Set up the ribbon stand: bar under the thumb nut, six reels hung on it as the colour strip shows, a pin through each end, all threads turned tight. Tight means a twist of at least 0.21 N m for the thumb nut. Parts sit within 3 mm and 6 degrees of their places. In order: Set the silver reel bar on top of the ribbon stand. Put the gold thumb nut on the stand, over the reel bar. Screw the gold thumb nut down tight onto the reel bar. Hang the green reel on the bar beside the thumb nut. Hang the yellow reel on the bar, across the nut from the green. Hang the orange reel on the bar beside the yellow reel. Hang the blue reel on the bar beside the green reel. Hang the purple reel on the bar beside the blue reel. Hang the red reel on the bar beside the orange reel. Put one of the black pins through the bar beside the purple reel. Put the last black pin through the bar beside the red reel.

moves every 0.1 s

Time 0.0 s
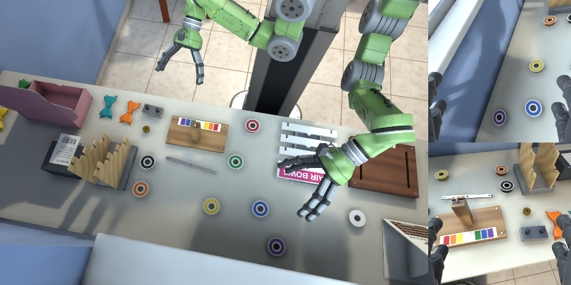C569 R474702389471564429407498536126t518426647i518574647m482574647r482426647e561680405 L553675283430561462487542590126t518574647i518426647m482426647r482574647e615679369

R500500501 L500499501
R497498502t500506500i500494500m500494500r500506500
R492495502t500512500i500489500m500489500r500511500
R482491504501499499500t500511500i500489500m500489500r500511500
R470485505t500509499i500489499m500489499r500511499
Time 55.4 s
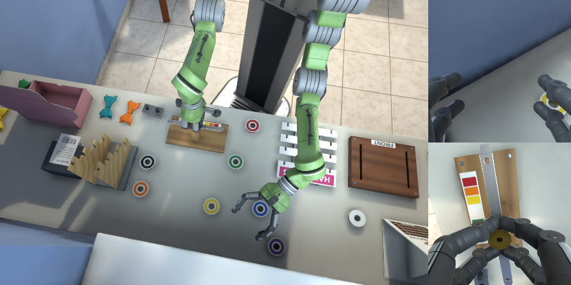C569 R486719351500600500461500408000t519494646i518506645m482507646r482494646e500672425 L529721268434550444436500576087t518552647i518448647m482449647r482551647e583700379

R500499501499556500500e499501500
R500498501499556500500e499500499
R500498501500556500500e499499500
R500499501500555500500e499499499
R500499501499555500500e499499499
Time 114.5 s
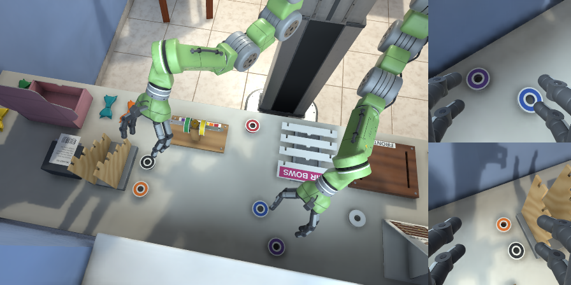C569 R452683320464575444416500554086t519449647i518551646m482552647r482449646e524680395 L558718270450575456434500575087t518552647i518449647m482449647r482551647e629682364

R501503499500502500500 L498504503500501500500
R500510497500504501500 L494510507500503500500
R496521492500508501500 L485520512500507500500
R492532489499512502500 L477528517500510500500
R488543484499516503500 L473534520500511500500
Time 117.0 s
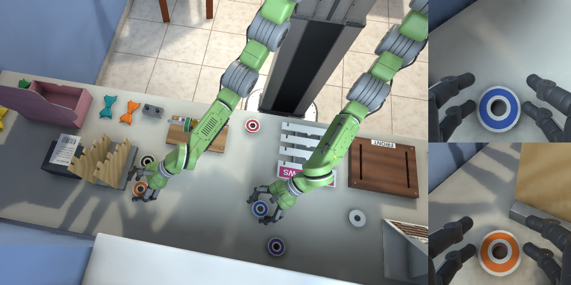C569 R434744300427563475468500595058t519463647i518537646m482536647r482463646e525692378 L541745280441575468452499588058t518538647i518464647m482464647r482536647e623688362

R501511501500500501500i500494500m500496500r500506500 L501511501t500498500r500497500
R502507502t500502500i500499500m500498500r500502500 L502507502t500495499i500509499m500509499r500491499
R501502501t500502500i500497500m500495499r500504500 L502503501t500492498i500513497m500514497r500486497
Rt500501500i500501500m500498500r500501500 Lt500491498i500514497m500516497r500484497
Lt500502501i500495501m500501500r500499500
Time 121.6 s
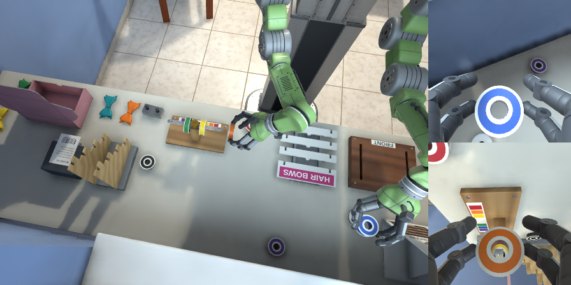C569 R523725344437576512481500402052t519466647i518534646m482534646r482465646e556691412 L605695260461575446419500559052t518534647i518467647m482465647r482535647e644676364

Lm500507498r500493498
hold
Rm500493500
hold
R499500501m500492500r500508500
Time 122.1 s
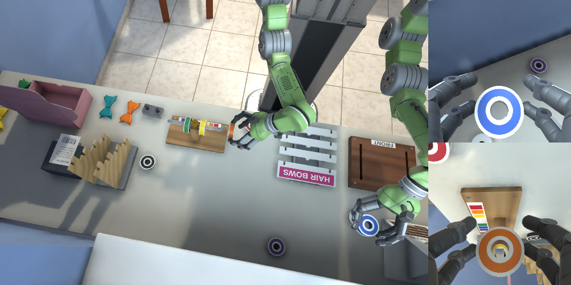C569 R523725344437576512481500402052t519466647i518534646m482535647r482466646e556691412 L605695260461575446419500559052t518534647i518467647m482466646r482534646e644676364

R496502502
R491503503500501499500m500492499
R482503505 Lr500492500
R473502506
R469502507 Lm500508500
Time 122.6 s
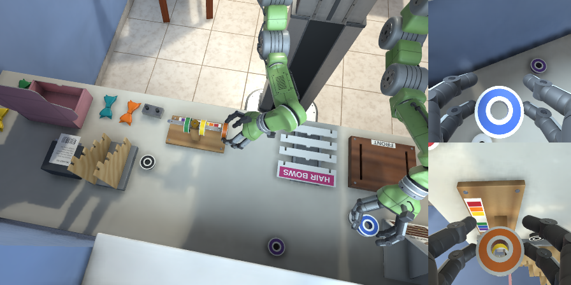C569 R515727346438577513480501402052t519466647i518534646m482534647r482466647e555693413 L605695260461575446419500559052t518534647i518467647m482466646r482535647e644676364

R469500507 Lr500492499
R474500506m500492498r500508498
R481500504 Lm500508499
R489500503
R494500502
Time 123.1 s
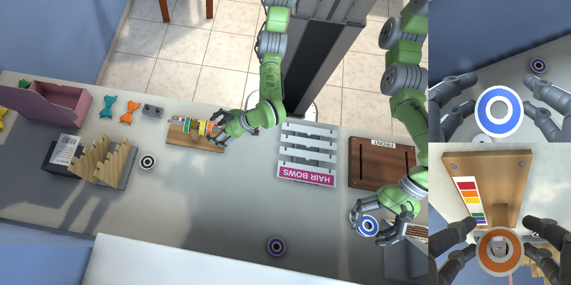C569 R504727348438577513480501402052t519466647i518534646m482534647r482466647e554695414 L605695260461575446419500559052t518534647i518467647m482465647r482534647e644676364

hold
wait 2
Lr500492498
Rt500499500i500501501m500493499 Lm500509498
R500500501t500493500i500507500m500499499r500501499
Rt500487500i500512500m500506500r500494500
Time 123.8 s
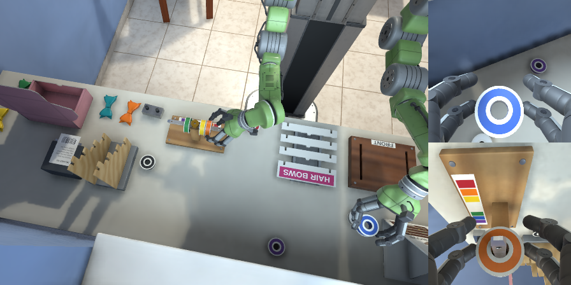C569 R503727348437577513480500402055t519465647i518536647m482535646r482465646e554696414 L605695260461575446419500559052t518534647i518467647m482466647r482535646e644676364

R500500501t500484500i500516500m500514500r500486500
R500500501m500516500r500484500
Lr500491499
Rm500506500
hold
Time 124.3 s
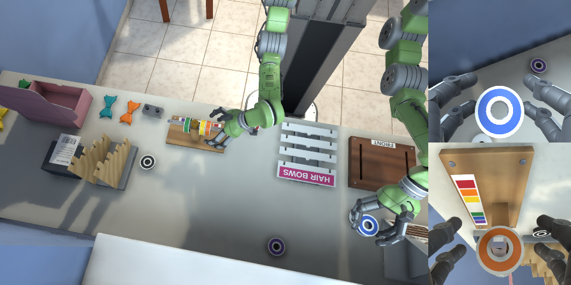C569 R503727348437577513480500402086t519449647i518551647m482550646r482450646e554696414 L605695260461575446419500559052t518534647i518467647m482466646r482535646e644676364

R502499500
R504499500
R509500499498501499500
R514501498497502499500 Lr500490499
R522502493493505497500
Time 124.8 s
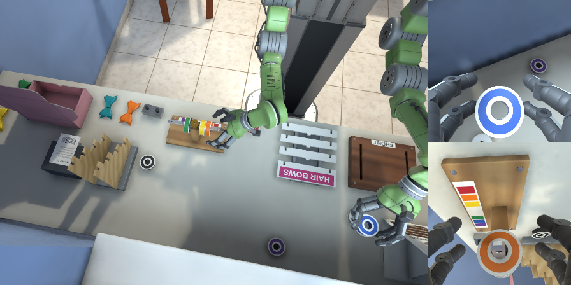C569 R506728347438578512479498402087t519449647i518551647m482552647r482449646e554695414 L605695260461575446419500559052t518534647i518467647m482466646r482535647e644676364

R528504487488509495500 Lm500508499
R532506477482514493500
R533507468478518492500
R532506457476519490500
R530505450475518489500
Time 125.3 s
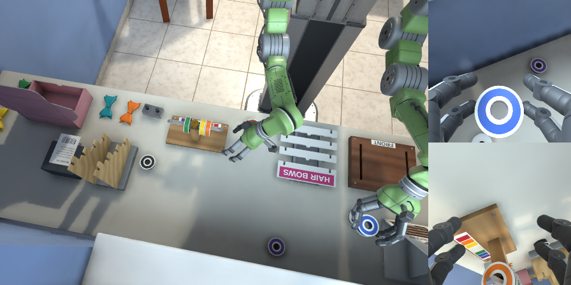C569 R522731333449586500453473416087t519449647i518551647m482552647r482449646e555693408 L605695260461575446419500559052t518534647i518467647m482466647r482534647e644676364

R527503445476518488500 Lr500490498
R524502442476517488500
R521502441477516487500
R520502442477516486500
R520501442476516485500 Lm500509498
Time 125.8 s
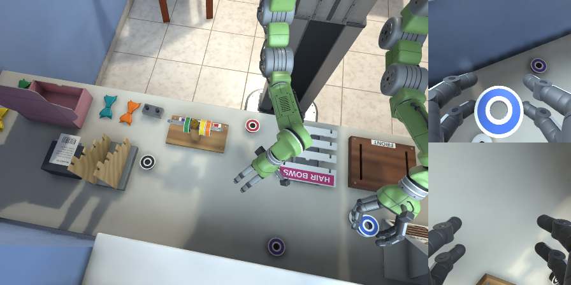C569 R535733302465591478424458450087t519449647i518551647m482552647r482449646e555691392 L605695260461575446419500559052t518534647i518467647m482465647r482534647e644676364

R520501442476515484500
R520502443477514482500 Lr500491498
R521502444478513481500
R521503444479512480500
R522504445480511479500
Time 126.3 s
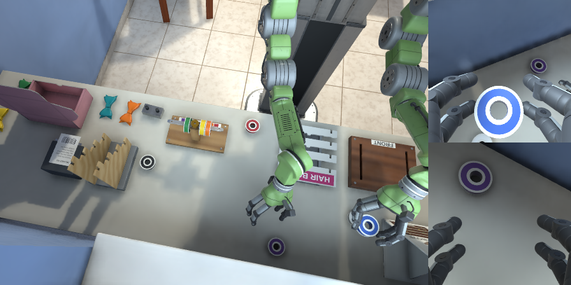C569 R546735271483585451404474487087t519449647i518551647m482552647r482449646e555690379 L605695260461575446419500559052t518534647i518467647m482465646r482534646e644676364

R520504451483509480500
R518504459486506483500 Lm500510499
R513502470489504488500 Lr500491499
R508501481492502492500
R504500491496501496500
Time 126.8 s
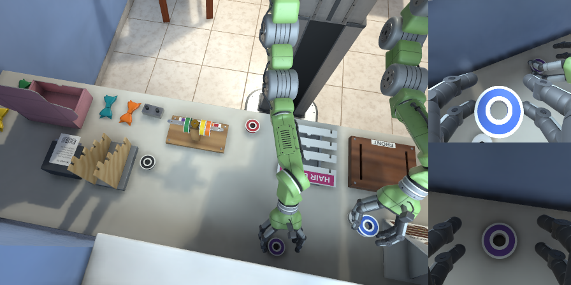C569 R555737251498575434400499502087t519449647i518551647m482552647r482449646e555689370 L605695259461575446419500559052t518534647i518467647m482466647r482534646e644676364

R501499497498500498500
hold
hold
R499503500t500504500i500499500m500499500r500502500
R498507498t500509500i500494500m500493500r500508500
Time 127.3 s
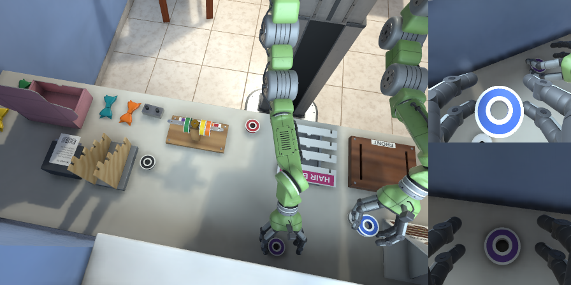C569 R555737250499574433400500502086t519449647i518551647m482552647r482449646e555689369 L605695260461575446419500559052t518534647i518467647m482466647r482534647e644676364

R498512496t500513500i500489500m500488500r500513500
R498516495t500509500i500488500m500488500r500513500
R498518496t500505500i500488500m500488500r500511500
R499516498t500503500i500495500m500495500r500505500
R500511500t500504500i500495500m500495500r500504500
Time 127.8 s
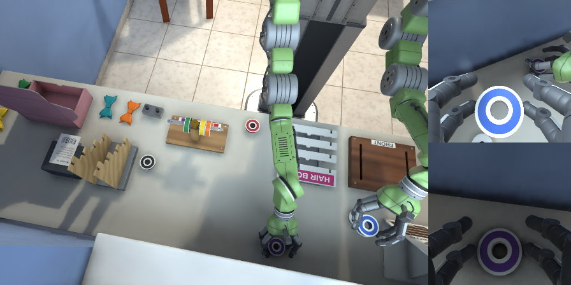C569 R554745247499574433400500502060t519461647i518538647m482538647r482463646e555689366 L605695260461575446419500559052t518534647i518467647m482466647r482534647e644676364

R500507502t500501500m500498500 Lm500510498
R500503502t500505499i500491499m500492499r500508499
Rt500508499i500487498m500486498r500513498
R500500501t500510498i500485497m500483497r500516497
Rt500499500i500504500m500499500r500500501
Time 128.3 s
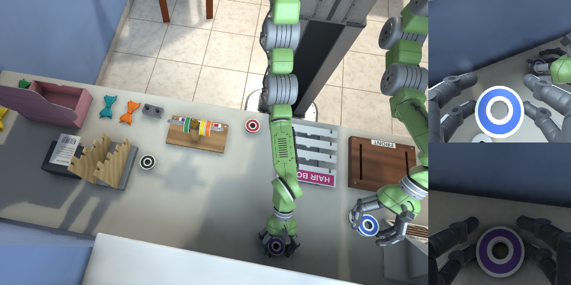C569 R554748248499574433400500502042t519469646i518527646m482534647r482466646e555689366 L605695260461575446419500559052t518534647i518467647m482466646r482535647e644676364

Rt500495501
Ri500511502
Rt500502501i500497501m500499500r500501500 Lt500497500i500503500m500505500r500495500
R500498501t500505500i500496500 Lt500494500i500505500m500501500r500498500
R500494501t500505500i500495500m500499500 L500498502i500505500r500499500
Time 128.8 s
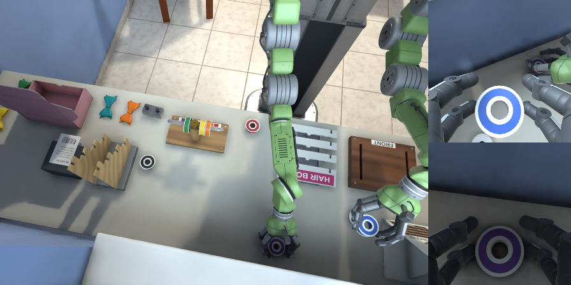C569 R554748247499574433400500502044t519469647i518529647m482535647r482464647e555689366 L605695260461575446419500559047t518532647i518468647m482465647r482535647e644676364

R500488502t500505500i500495500 Lt500494500i500506500m500501500
R499480502t500505500m500499500 Lt500494500i500506500m500501500r500499500
R499468504500498501500t500505500i500495500 L500499501t500494500i500506500
R498455506500497500500t500505500i500495500e498496504 Lt500494500i500506500m500501500
R498444508500496500500t500505500i500495500e497493505 Lt500494500i500506500
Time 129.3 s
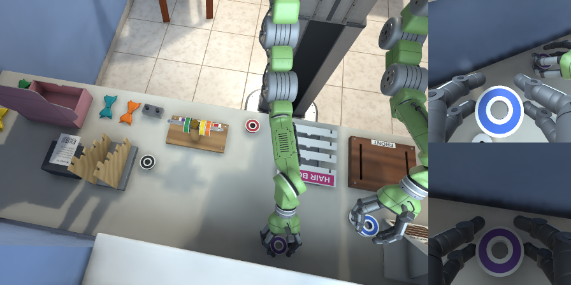C569 R554735249500574433400500499030t519477647i518523647m482535647r482464647e554688368 L605695260461575446419500559030t518523647i518477647m482465647r482536647e644676364

R497437510500495500500t500505500i500495500e496490501 Lt500494500i500506500
R497432510500494500500t500505500i500495500e495483499 Lt500494500i500506500e500499499
R497433511501494500500t500505500i500495500 Lt500494500i500506500
R497431510501494500500t500505500i500495500m500499500 Lt500494500i500506500
R497432511500494500500t500505500i500495500 Lt500494500i500506500
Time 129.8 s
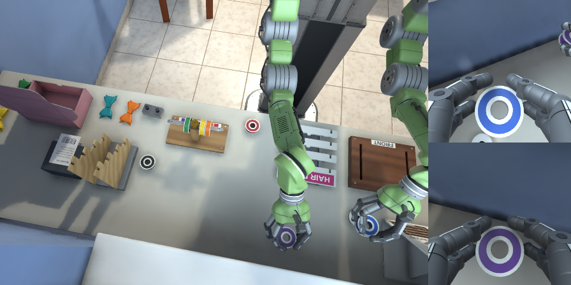C569 R553701254507574433401500490015t519485647i518516647m482535647r482464647e552680369 L605695260461575446419500559012t518513647i518485647m482465647r482536647e644675364

R496431511500494500500t500505500i500495500 Lt500494500i500506500
R497432511500495500500t500505500i500495500 Lt500494500i500506500
R497438509500495500500t500505500i500495500 Lt500494500i500506500
R498449508501496500500t500505500i500495500 Lt500498499i500502499m500502499r500498499
R498464506501497500500t500505500i500495500 Lt500496498i500506497m500508499r500492499
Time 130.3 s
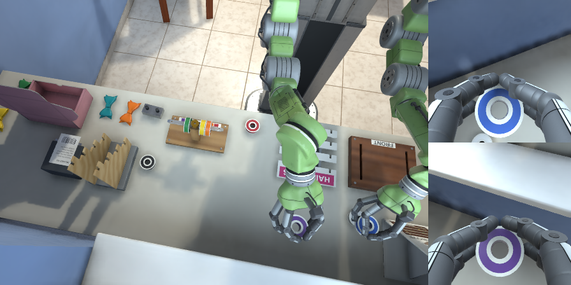C569 R552672258512574434402499481002t519492647i518510647m482536647r482464647e550665364 L605695260461575446419500559000t518506647i518492647m482465647r482536647e644676364

R499478504500498500500t500502500i500497500 Lt500498498i500505497m500506499r500493499
R500490503t500503498i500495498m500494499r500507499 Li500504498r500494499
Rt500506496i500490495m500488498r500512498
Rt500509494i500486492m500483496r500517496
R500499501t500502499i500496498m500494499r500506499
Ri500497498m500495499r500505499
Rt500501500i500498499 B500499500
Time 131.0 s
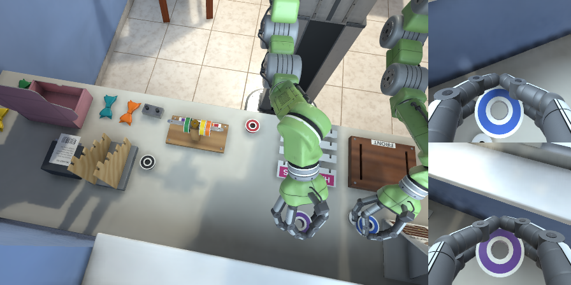C569 R551664259514574434402500479000t519494646i518507646m482535646r482466647e549662363 L605695260461575446419500559000t518506646i518493646m482465647r482535647e644676364

B499495499
B497489497
B495481496
B493473494
B491466493
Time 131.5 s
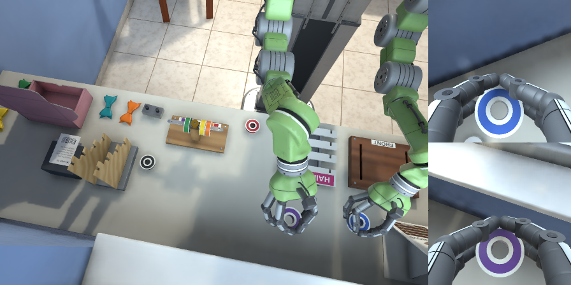C569 R544664262513574434402499480000t519494646i518507646m482535646r482465647e542662367 L598695262460575447420500560000t518506646i518493646m482465647r482535647e637675367

B490460491
B488455490
B487450489
B485445488
B484440487
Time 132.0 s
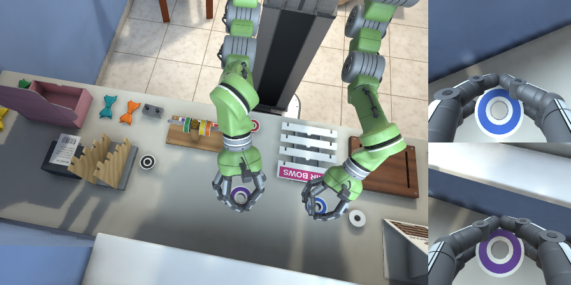C569 R515664276510574434401499484000t519494646i518507646m482535646r482465647e517662381 L568695274458575448422500563000t518506646i518493646m482465647r482535647e612676377

B483437485
B483434485
Rt500502499 B482432484
B481430485
B481430484
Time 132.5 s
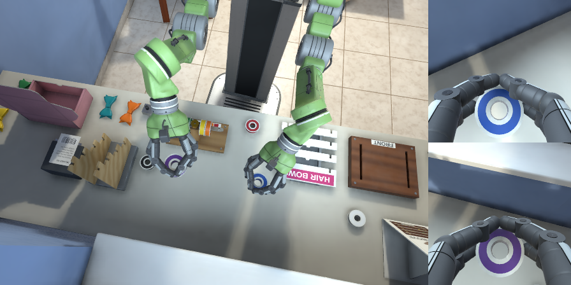C569 R478664295507574433401500489000t519494646i518507646m482535646r482465647e482662402 L532695291456575450425500567000t518506646i518493646m482465647r482535647e577676393

B481430484
B482431484
B482432485
B483435486
B483438486
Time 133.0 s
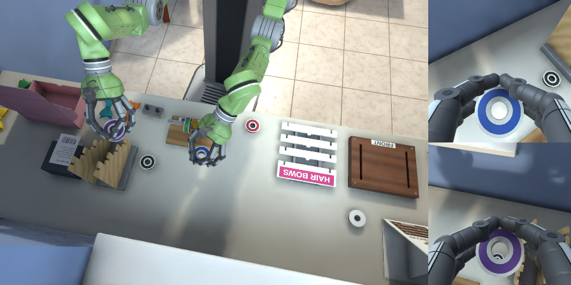C569 R437664320503574433400500495000t519494646i518507646m482535646r482465647e448662425 L490695312453575453429500571000t518506646i518493646m482465647r482535647e542676411

B485442487
B486446488
B487451489
B488457490
B490463492
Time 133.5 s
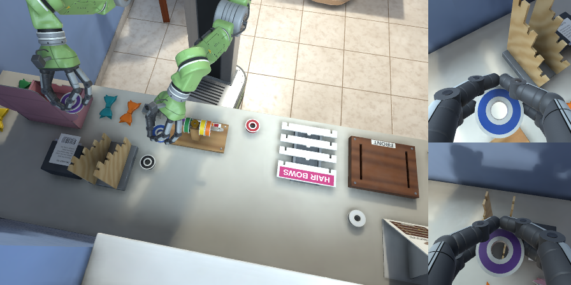C569 R403664342500574433400500499000t519494646i518507646m482535646r482465647e423662445 L456695332451575455433500574000t518506646i518493646m482465647r482535647e516676427

B492469493
B494476495
B496483496
B498490498
hold
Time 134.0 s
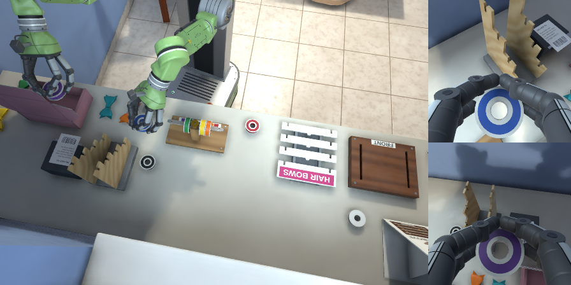C569 R391664351499574433400500501000t519494646i518507646m482535646r482465647e412662453 L444695340450575456434500575000t518506646i518493646m482465647r482535647e505676433

hold
hold
hold
hold
hold
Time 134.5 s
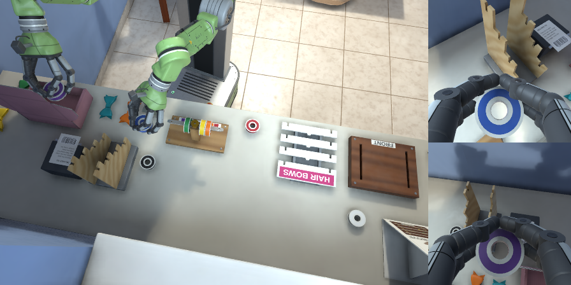C569 R392664350499574433400499501000t519494646i518507646m482535646r482465647e412662453 L445695339450575456434500575000t518506646i518493646m482465647r482535647e505676433

hold
hold
hold
hold
hold
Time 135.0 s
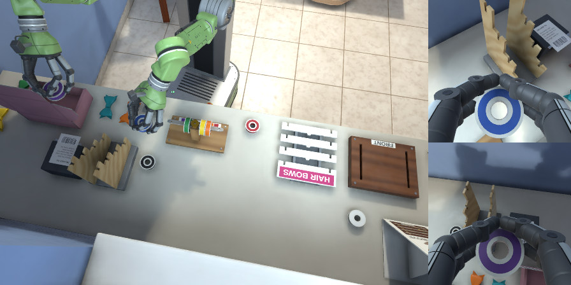C569 R391664351499574433400500501000t519494646i518507646m482535646r482465647e412662453 L444695339450575456434500575000t518506646i518493646m482465647r482535647e505676433

R500498502t500497500i500502499m500496499r500505499 L500498501t500503500i500498500r500495500
Rt500484501i500514501m500497500r500503500 Lt500516501i500486501m500503500r500497500
Rt500475501i500525501m500499500r500501500 Lt500525501i500476501m500501500r500499500
Rt500476500i500524501 Lt500524500i500476500
Rt500486500 Lm500501500
